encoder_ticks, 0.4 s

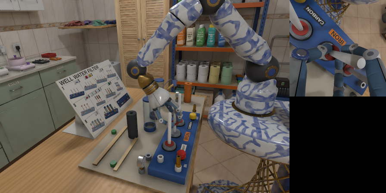R joints -29 38 -6 101 12 77 -90, 348 175 921, -58 -10 -81, -26 96 7, 22, tips 0 -21 147, 14 8 145, -16 12 146. Torso joints 542. Base. Camera 215 794 1308, 35 -84 -41, -93 -37 -4
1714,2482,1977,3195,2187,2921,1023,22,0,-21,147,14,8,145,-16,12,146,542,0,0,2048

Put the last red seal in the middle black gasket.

1708,2528,1969,3201,2200,2870,1005,7,0,-17,145,14,8,145,-13,8,145,542,0,0,2048
